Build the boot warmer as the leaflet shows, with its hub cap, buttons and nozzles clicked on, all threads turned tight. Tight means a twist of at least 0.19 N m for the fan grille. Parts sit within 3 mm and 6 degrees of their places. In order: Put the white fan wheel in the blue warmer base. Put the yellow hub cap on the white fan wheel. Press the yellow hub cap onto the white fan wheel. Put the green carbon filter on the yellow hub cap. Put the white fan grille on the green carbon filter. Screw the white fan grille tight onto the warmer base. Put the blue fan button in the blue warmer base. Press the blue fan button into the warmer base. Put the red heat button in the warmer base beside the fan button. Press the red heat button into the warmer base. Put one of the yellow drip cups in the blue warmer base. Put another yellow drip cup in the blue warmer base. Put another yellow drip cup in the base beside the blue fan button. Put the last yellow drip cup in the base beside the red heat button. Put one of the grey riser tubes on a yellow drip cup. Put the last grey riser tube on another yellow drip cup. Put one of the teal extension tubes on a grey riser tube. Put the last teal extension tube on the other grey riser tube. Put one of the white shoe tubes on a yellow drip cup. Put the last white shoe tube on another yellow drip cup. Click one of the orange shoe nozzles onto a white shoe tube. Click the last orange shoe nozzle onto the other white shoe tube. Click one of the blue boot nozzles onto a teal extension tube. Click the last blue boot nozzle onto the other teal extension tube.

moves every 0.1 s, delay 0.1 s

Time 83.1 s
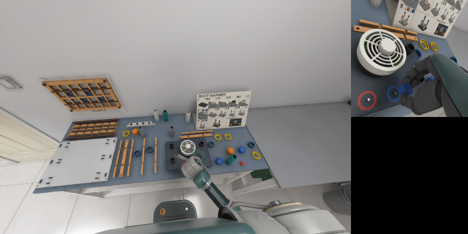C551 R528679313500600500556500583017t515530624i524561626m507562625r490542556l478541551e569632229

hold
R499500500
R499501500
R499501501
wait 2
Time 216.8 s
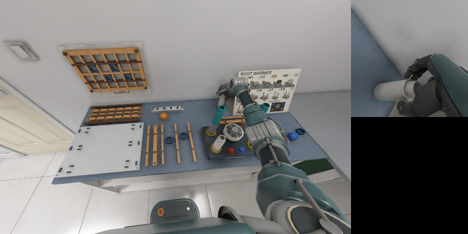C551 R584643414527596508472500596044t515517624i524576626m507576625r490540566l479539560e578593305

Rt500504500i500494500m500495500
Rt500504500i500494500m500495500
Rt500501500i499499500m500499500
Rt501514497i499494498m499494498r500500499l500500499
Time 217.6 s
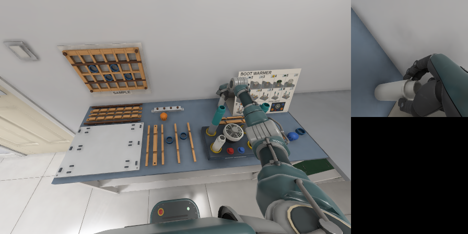C551 R585643414527596508472500596031t515523624i524569625m506569625r490540563l479539557e578593305

R498486498i497480494l500500498
R499484498t503535487r500500497l500500498
R499490499
Ri497481494r500501497l500501498
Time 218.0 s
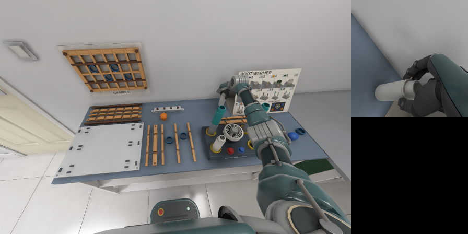C551 R584640414527596508472500596031t515523624i524569625m506569625r491540561l479539555e580592305

hold
R499499498
R499496498t504535487r499501499l500501498
R499491498e500491502
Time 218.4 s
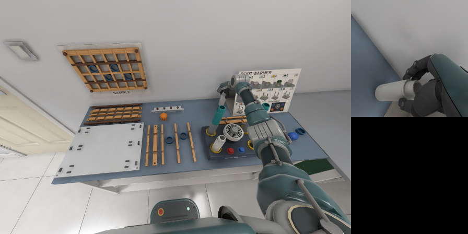C551 R584639414527596508472500596031t515523624i525569625m506569625r491541557l479540553e580592305

R499484498e499483502
R499477498r500501499l500501499e498476502
R499472498e498474502
R499470498e499473503
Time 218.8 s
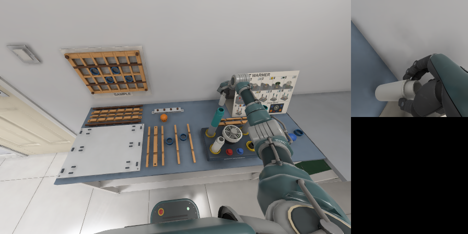C551 R584638414527596508472500596031t515523624i525569625m506569625r490542556l478541551e580591305

R499471499e499474503
R499477498e498476503
R499477498e498476502
R499476498e498476502
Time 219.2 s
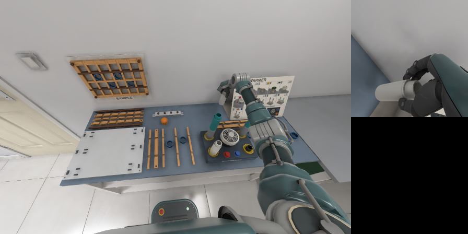C551 R584637414527596508472500596031t515523624i525569625m506569625r490542556l478542550e580591305

R499476498e498476503
R499477498e497476503
R499479498e497476503
R499484498e496479503
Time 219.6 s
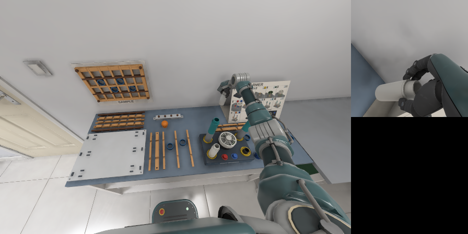C551 R584637414527596508472500596031t515523624i525569625m506569625r490542556l478542550e580591305

R499492498e497488503
hold
hold
hold
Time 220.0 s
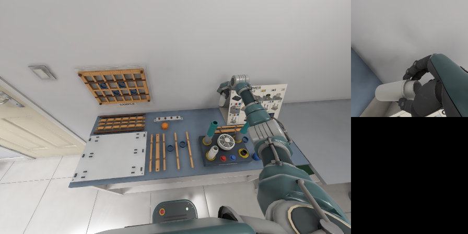C551 R584639414527596508472500596031t515523624i525569625m506569625r490542556l478542550e580592305

hold
R490497481500499500500
R481496463500497500500
R476495450500496500500
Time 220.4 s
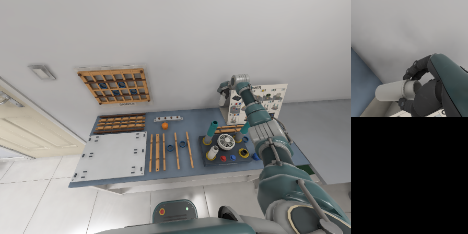C551 R583638412527596508472500596031t515523624i525569625m506569625r490542556l478542550e582593303

R476494448500495500500
R477495447500495500500
R480496447499495500500
R485496447499495501500
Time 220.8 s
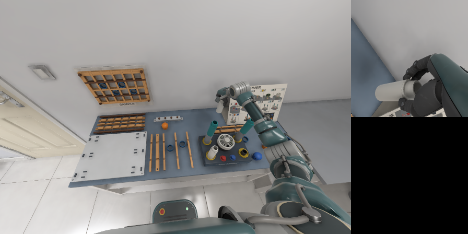C551 R574637392527596510466499594031t515523624i525569625m506569625r490542556l478542550e594600287

R490495447499495501500
R496495446499495500500
R503495446499494500500
R511495448500494500500
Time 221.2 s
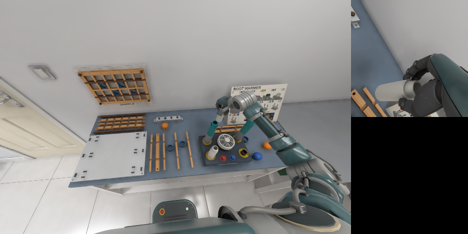C551 R570635371526596512459500591031t515523624i525569625m506569625r490542556l478542550e606598270

R516495451500495501500
R517497461499496500500e529446468
R516498472499497500500e523438482
R515498479500497500500e518424493
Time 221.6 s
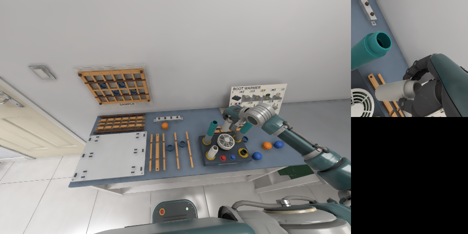C551 R576634352524596514453499588031t515523624i525569625m506569625r490542556l478542550e619581255

R513498480500497500500e509404508
R519498475500496500500e499397512
R530497469500497500500
R538498464499497500500
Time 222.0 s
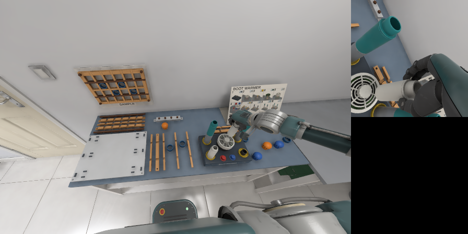C551 R583633343524596515448499586031t515523624i525569625m506569625r490542556l478542550e623546255

R539501463499496500500t505535486i497480493r500501500
R536510468499496500500
R530519474499497500500
R521527481
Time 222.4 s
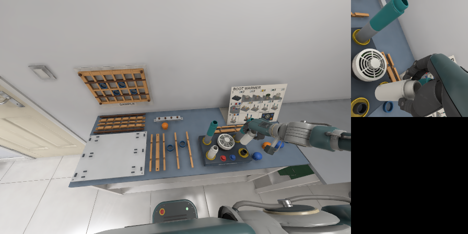C551 R598634330523596516444500583030t515523624i525568625m506569625r490543556l478542550e620528250

R513530487500499499500
R506523492500499499500
R501511496
hold
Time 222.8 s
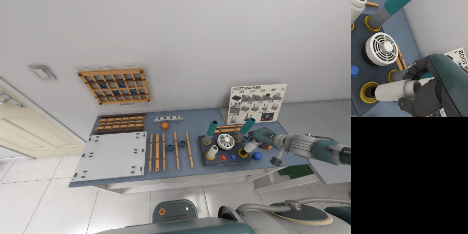C551 R605645325522596516442500582030t515523624i525568625m506569625r490543556l478542550e622536246

R498499499
hold
R499505499499500502500
R498515500499500504500
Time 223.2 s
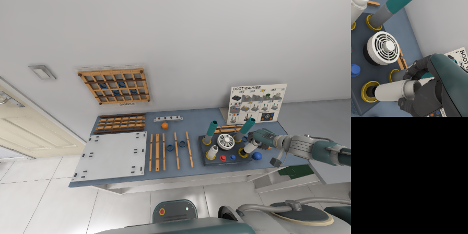C551 R605646325523596516442500581030t515523624i525568625m506569625r490543556l478542550e623536246

R498519500499500503500
R498515500
R498511499
R499510499500500500500
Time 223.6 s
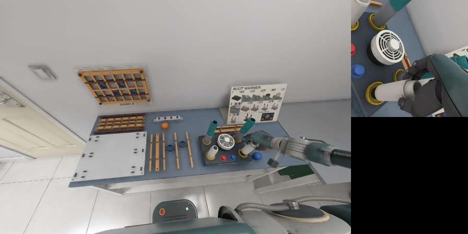C551 R605652325519597514442499581030t515523624i525568625m506569625r490543556l478542550e623541248

R499511498
R499511498
R499509499
R499507499
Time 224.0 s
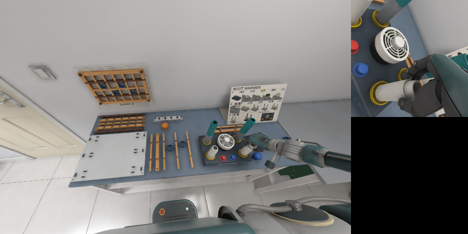C551 R605656325519597514442500581030t515523624i525568625m506569625r490543556l478542550e624546249

R498505499
hold
R499503498
hold
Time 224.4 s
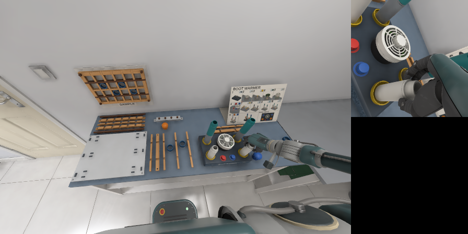C551 R605658325519597514442499581030t515523624i525568625m506569625r490543556l478542550e624548249

hold
Rt504534488i496481494m500484494
R499501498t502517496i498491498m500492498
R499500498t501500500i501500500m500499500
Rt500499500i501501500m500501500
R498500498t500499500i500501500m500501500
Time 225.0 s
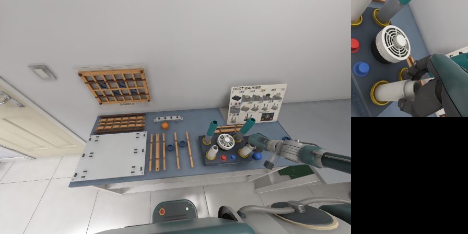C551 R605658325519597514442499581034t515521624i525569625m506570625r490543556l478542550e624547249

Rt500499500i500502500m500502500
R498497498t500498500i500503500m500503500
R496485498t500492500i499509500m500509500r500499502l500499501
R491471497t500488500i499513500m500514500r500498506l501498505
R482466495500500501500i499512500r500499504l500498504
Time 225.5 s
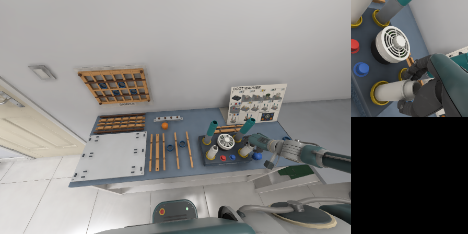C551 R604656325519597514442500581042t515517624i525574626m506575626r490543556l478542551e623545249

R472469492499500501500t500494500l501499506
R462473491498500502500r500498504l500499504
R455476491498500502500l501499504
R450478492498500503500l500500502
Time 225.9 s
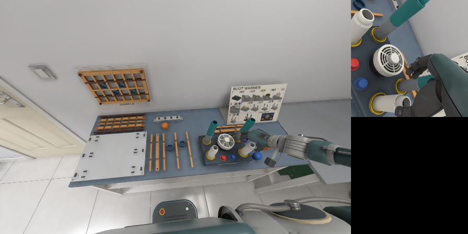C551 R594643323517598513442500582064t515507624i524586626m506586625r490541562l479539557e622535247

R448478494499500503500r500500502
R448478497499500502500
R448478500498500502500r500501501
R449481504498500503500
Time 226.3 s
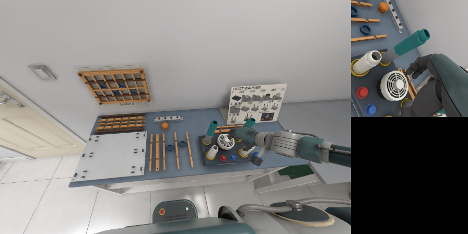C551 R574634320514598511442499582064t515507624i524586626m506586625r490539565l478539559e622535246

R450485507498499503500
R451492511499499503500
R452501514499500502500
R453510518499500502500
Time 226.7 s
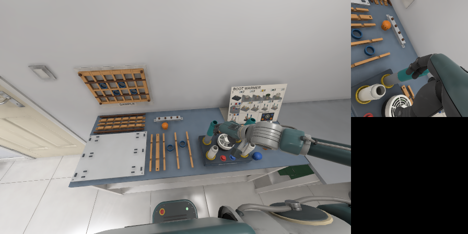C551 R556628322511599508442500581064t515507624i524586626m506586625r490540566l478539559e624550252

R454517521498500502500
R455522523
R456525524499500502500
R457527525
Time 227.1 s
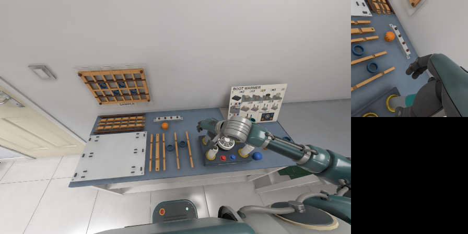C551 R535634331508600506442500582064t515507624i524586626m506586625r490540566l478539559e616582265

R459528527499500502500
R460527529e463533527
R461526531500500502500
R461526532500500502500
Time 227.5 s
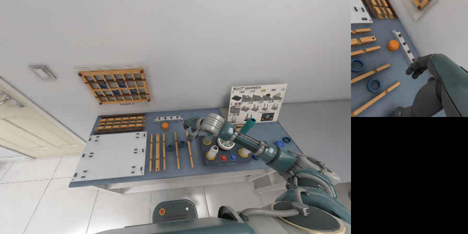C551 R520644341506600504442500581064t515507624i524586626m506586625r490540566l478539559e600601277

R462526532499500502500
R463525533
R463525534500500502500
R463525536500500502500
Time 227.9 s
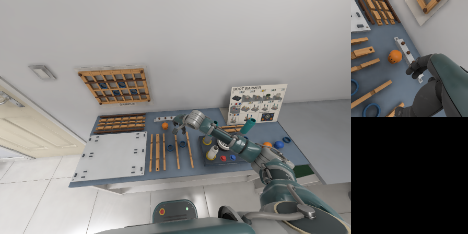C551 R503657356504600502442501581064t515507624i524586626m506586625r490540566l478539559e583610287

R464524536500500502500
R464524537500500502500
R465523536500500502500
R469520532
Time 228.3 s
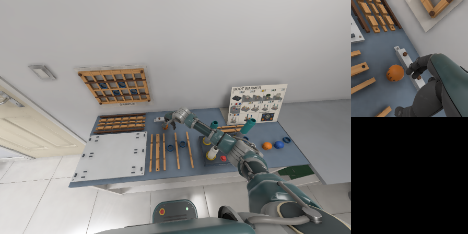C551 R488667371501600501441500581064t515507624i524586626m506586625r490540566l478539559e564613296

R476516525500500501500
R487510514
R496503505
hold
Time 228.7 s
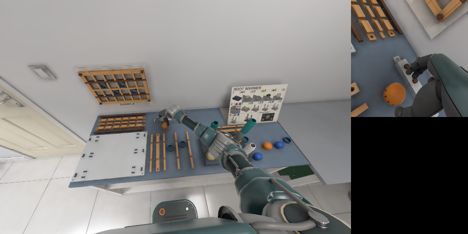C551 R478674381500600499441501581064t515507624i524586626m506586625r490540566l478539559e548611302

hold
hold
hold
R499500500
